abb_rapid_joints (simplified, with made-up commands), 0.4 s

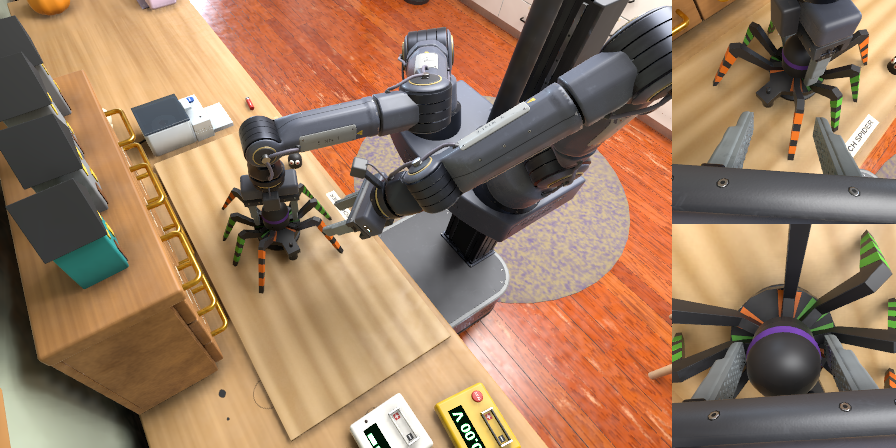R joints -50 87 -93 64 -110 -89 97, 591 -37 73, -1 0 -100, -92 38 1, 72. L joints -13 19 -8 111 -143 -26 -80, 516 93 166, 44 -55 -71, -78 -63 0, 54. Torso joints 512. Base. Camera 769 497 821, -31 -49 -82, -85 53 0
T_ROB_R: MoveAbsJ [-49.5,87.0,-92.8,64.1,-110.2,-88.6,97.5], v10, fine, tool0;
T_ROB_R: g_MoveTo 71.8;
T_ROB_L: MoveAbsJ [-13.2,18.9,-7.8,111.2,-143.2,-25.5,-80.1], v10, fine, tool0;
T_ROB_L: g_MoveTo 54.4;
Set_torso [512.3];
Set_base [0.0,0.0,0.0];

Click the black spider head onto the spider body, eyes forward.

T_ROB_R: MoveAbsJ [-50.0,86.2,-93.5,64.0,-110.8,-89.1,98.1], v30, fine, tool0;
T_ROB_L: MoveAbsJ [-13.3,18.8,-7.8,111.3,-143.2,-25.4,-80.2], v10, fine, tool0;
T_ROB_L: g_MoveTo 56.4;
Set_base [0.2,0.1,0.0];
